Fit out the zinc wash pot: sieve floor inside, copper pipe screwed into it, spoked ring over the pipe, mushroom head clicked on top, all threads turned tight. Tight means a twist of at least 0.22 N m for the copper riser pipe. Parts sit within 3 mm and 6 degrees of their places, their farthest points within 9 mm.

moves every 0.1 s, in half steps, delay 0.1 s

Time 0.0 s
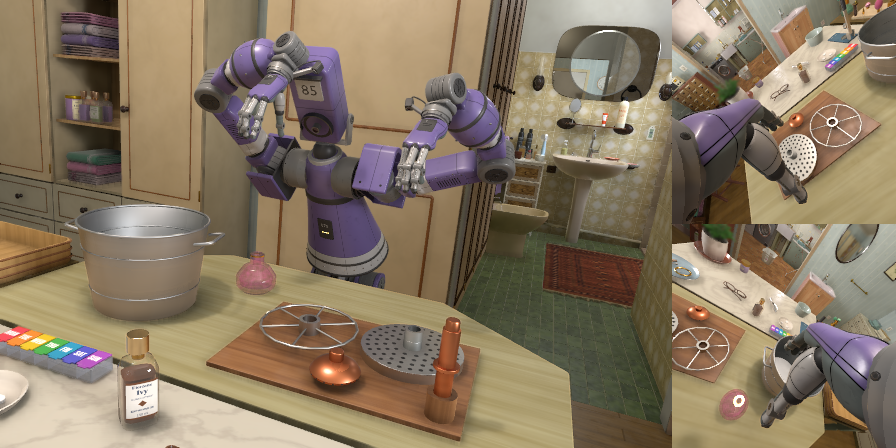C515 R465527557500600500452500413096t515488623i521606624m504606625r487607622e420507619 L548542522500600500548500588096t515512623i521394624m504394625r487393622e610534582

hold
R501492502 L501492502
R501474504498500501500e500492489 L501476504498500501500e502478506
R504456505e502480487 L501456504e503456509
R503446503498500501500e505466492 L501446502498500501500e504442511
R500454500e506466498 L500454500e502442512
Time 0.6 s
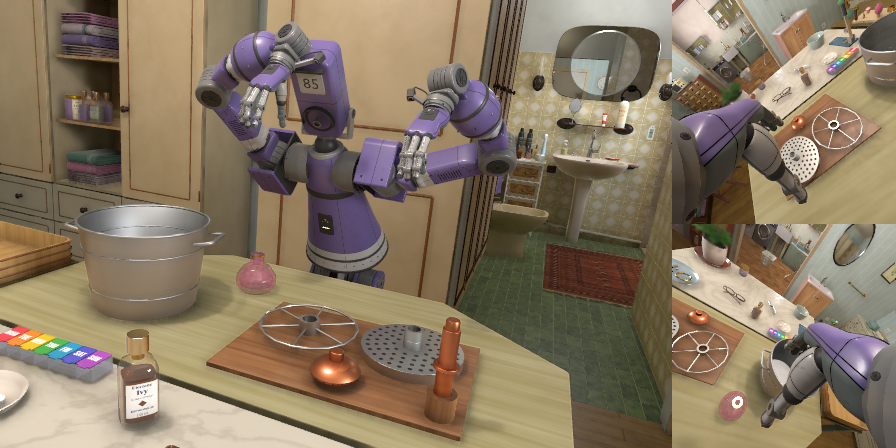C515 R465519558500600499452499412096t515488623i521606624m504606625r487607622e420504618 L548536523499600499548501588096t515512623i521394624m504394625r487393622e610529583

R499462498e504468501 L499462498e504444511
R496484495502500499500e499482496 L499482496502500499500e502458506
R495504493504500499500e497500492 L498502494
L498508494502500499500
hold
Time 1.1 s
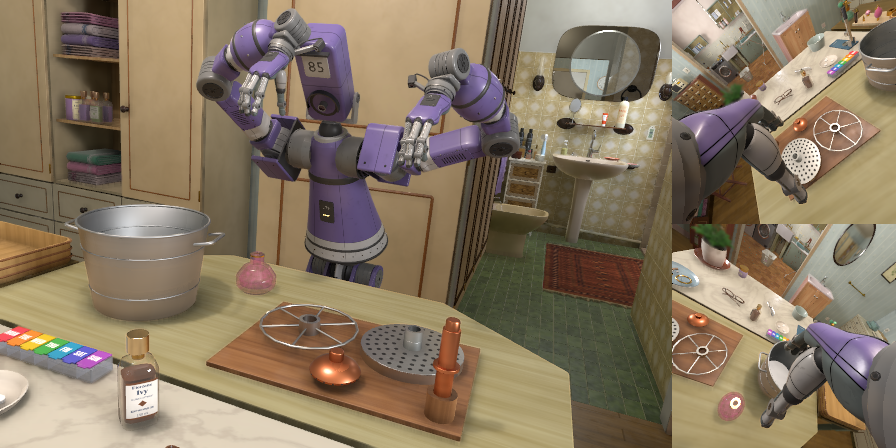C515 R464514557500600500452501413096t515488623i521606624m504606625r487607622e421498617 L548530522500600500548500588096t515512623i521394624m504394625r487393622e611517585

hold
hold
B503499496
B515496484
B530492467
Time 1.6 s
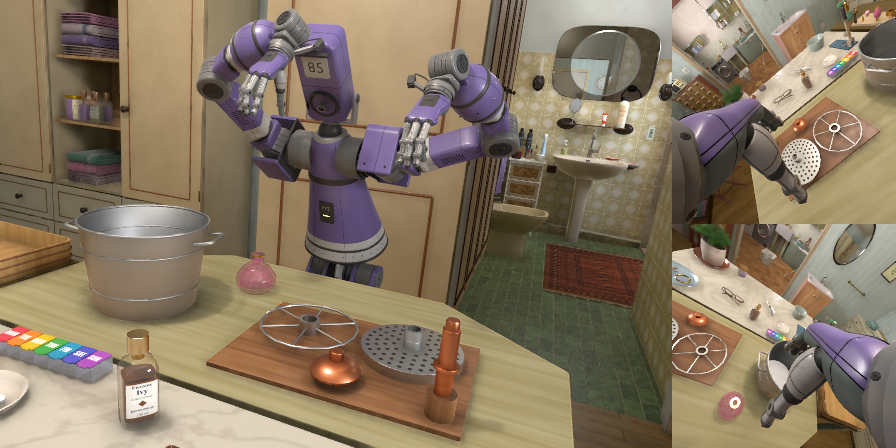C515 R464514557500600500451500413096t515488623i521606624m504606625r487607622e420499617 L547530521500600500549500587096t515512623i521394624m504394625r487393622e610517584

B542488452
B546487448
B542488453
B529492468
B512497486
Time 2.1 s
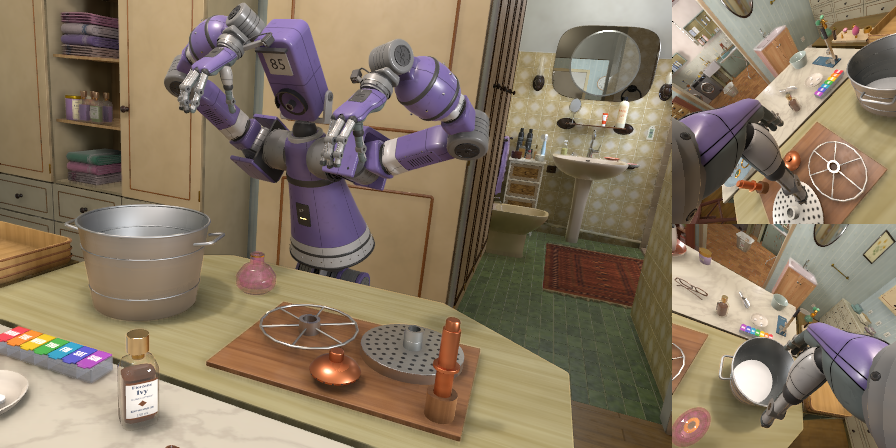C515 R431515549501600501437501422096t515488623i521606624m504606625r487607622e401499617 L507530501500600500563499578096t515512623i521394624m504394625r487393622e584517555

hold
hold
hold
hold
hold
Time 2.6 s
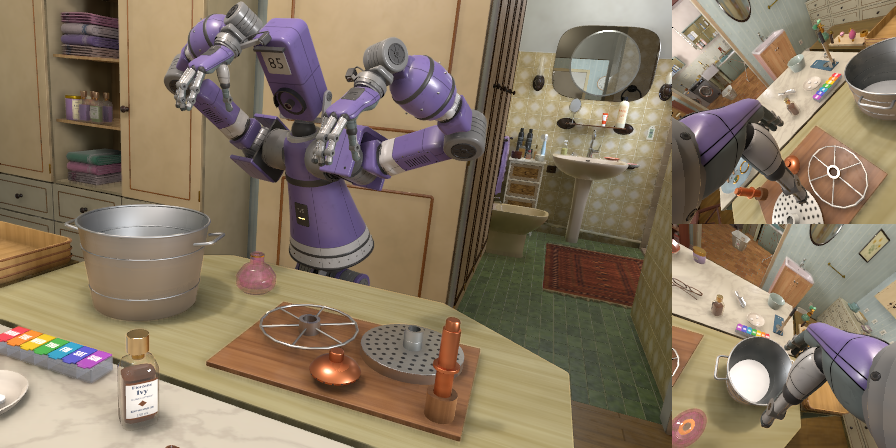C515 R431514550500600500437500423096t515488623i521606624m504606625r487607622e398499617 L507530501500600500563500577096t515512623i521394624m504394625r487393622e579517552

hold
L504498502
hold
hold
R497500502
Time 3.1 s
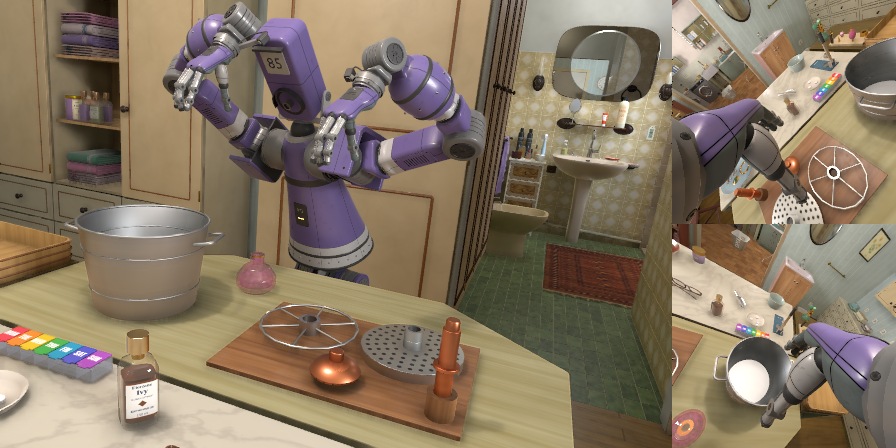C515 R431514550500600500437500423096t515488623i521606624m504606625r487607622e398499617 L506530501500600500563500577096t515512623i521394624m504394625r487393622e579517551

R493500516500502500500e494492517
R486500531500506500500e488482539
R474498555500510500500e480474565
R462498573500514500500e472482575
R455500589500516500500e464496577
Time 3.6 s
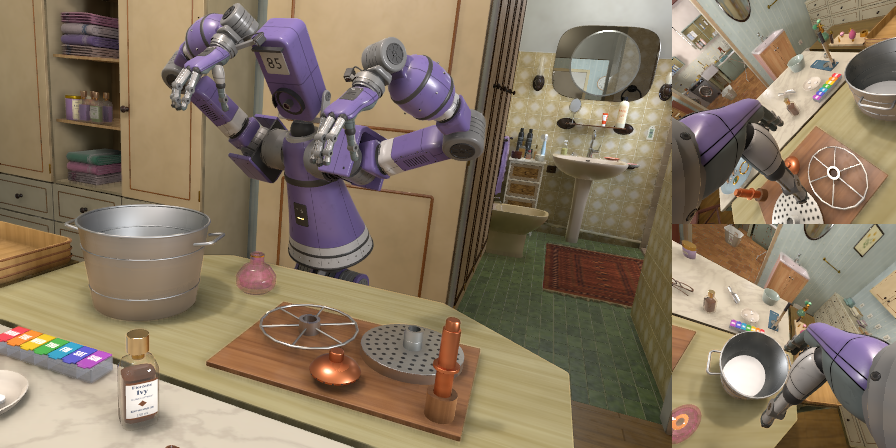C515 R427514558500600500433500426096t515488623i521606624m504606625r487607622e396496625 L506530501500600500563500577096t515512623i521394624m504394625r487393622e579517551

R454502592500516500500e463508575
R454498592500516500500
R455498589502516499500
R461498576502514499500
R469500562502512499500e485508553
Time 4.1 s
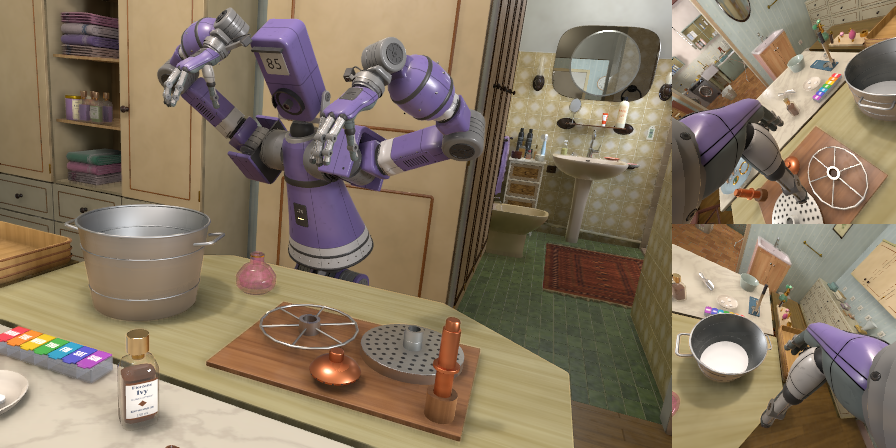C515 R415514582500600499423500437096t515488623i521606624m504606625r487607622e387497645 L506530501500600500563500577096t515512623i521394624m504394625r487393622e579518551

R479500543501508502500e494502541
R487500529501506502500e499498531
R494500513
hold
hold
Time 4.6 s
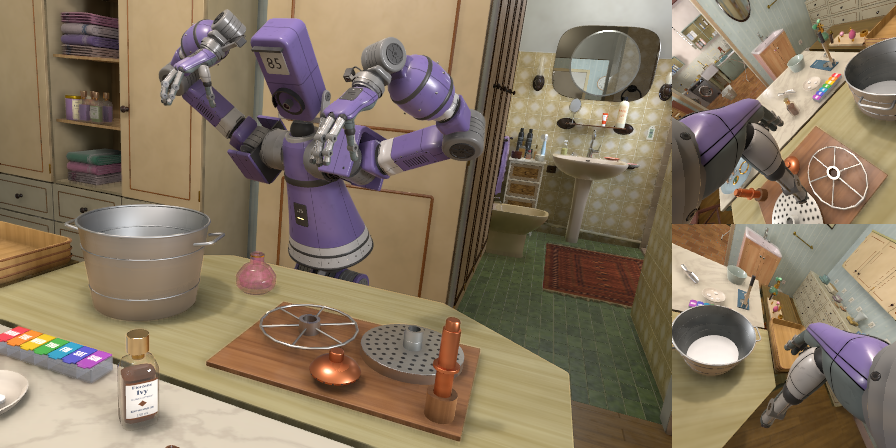C515 R411514590500600500419500441096t515488623i521606624m504606625r487607622e384498655 L506530501500600500563500577096t515512623i521394624m504394625r487393622e579518551

R500500500
hold
L503504498502496499500
L510512489506484499500
L522524478511468498500
L533536469515452498500
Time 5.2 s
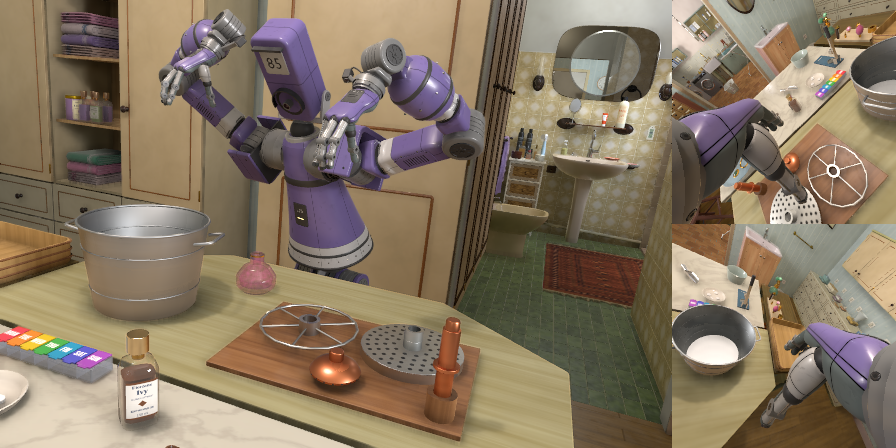C515 R411514591500600500419500441096t515488623i521606624m504606625r487607622e384498655 L508532500500600503557498582096t515512623i521394624m504394625r487393622e579517552

L545546462517436497500e498502497
L558552457516424495500e497502495
L569558455515414494500e498500497
L580558455509406492500e497496499
L587556458501404490500e497496499
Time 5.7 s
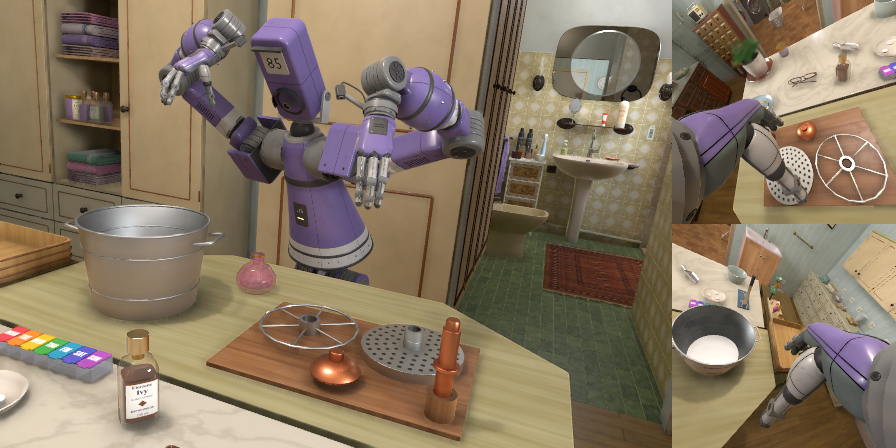C515 R411514590500600500419500441096t515488623i521606624m504606625r487607622e384498655 L522545489496599517494483598096t515512623i521394624m504394625r487393622e579517551

L587548463494410490500e497496499
L588540469490414487500e497496499
L582534477487426487500
L572526484485438486500
L554516489487454489500
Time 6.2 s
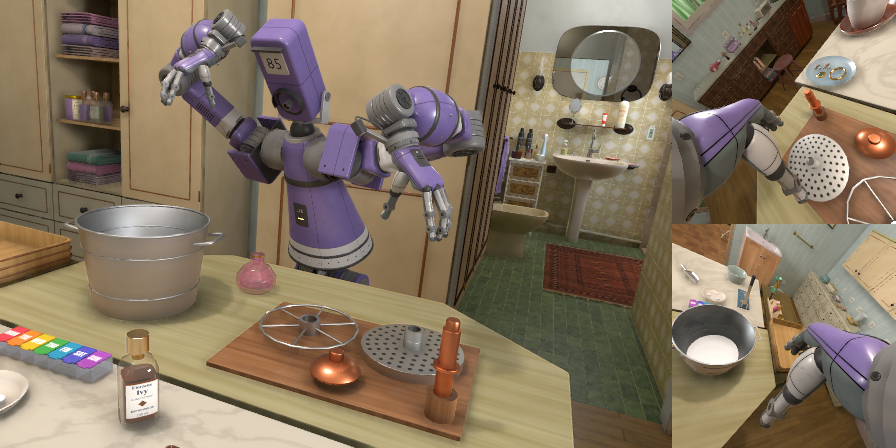C515 R411514590500600500419500441096t515488623i521606624m504606625r487607622e384498655 L544556481496600506427493567096t515512623i521394624m504394625r487393622e578517551

L535508493490470492500
L517504497495486496500
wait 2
L500500500
hold
L504502500500498500500
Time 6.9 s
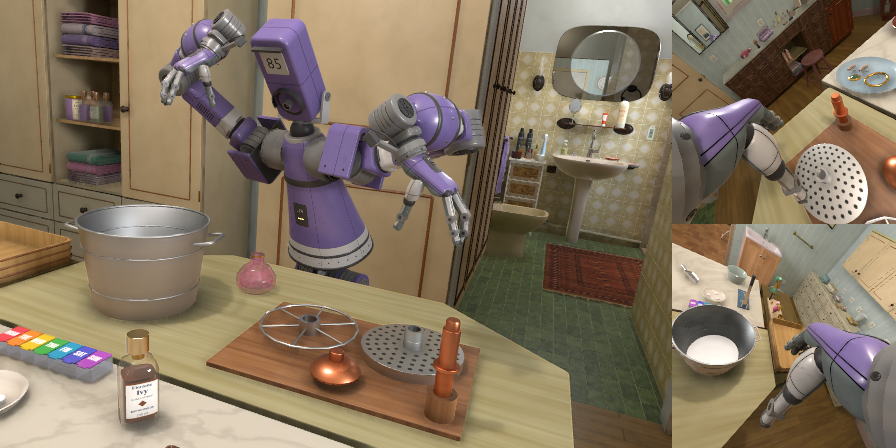C515 R411514590500600500419500441096t515488623i521606624m504606625r487607622e384498655 L551558479500600500415500553096t515512623i521394624m504394625r487393622e578516551

L512508500
L520516502500496500500
L525522504500496500500e516520507
L528528504500496500500e518526508
L531534505500496500500e519528509
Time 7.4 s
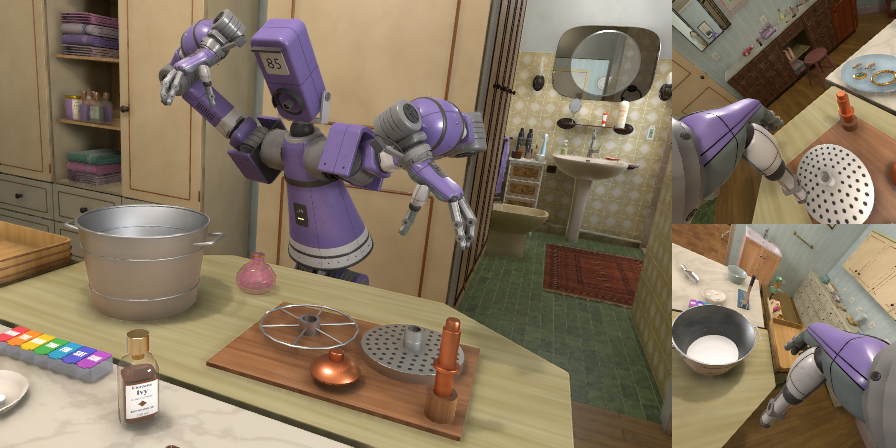C515 R411514590500600500419500441096t515488623i521606624m504606625r487607622e384498655 L555561480500600500414500551096t515512623i521394624m504394625r487393622e580519552

L531542505500496500500e520532511
L528548504501496502500e518536508
L522552506e515536505
L515556505e514540504
L506558503503500501500e512546500
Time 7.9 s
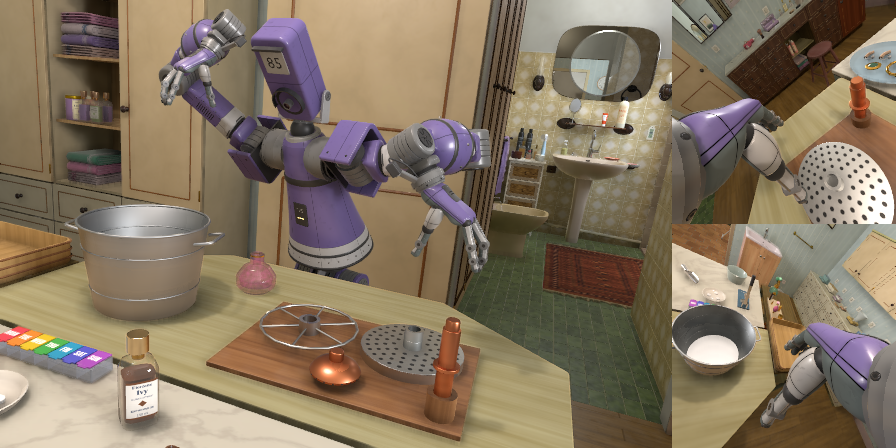C515 R411514590500600500419500441096t515488623i521606624m504606625r487607622e384498655 L562572481498600500412498548096t515512623i521394624m504394625r487393622e585527554

L498558501503502501500e507544496
L490558499502506499500e504542495
L483552498500508500500e500536493
L477546497500508500500e500534493
L475542496500508500500e496530489
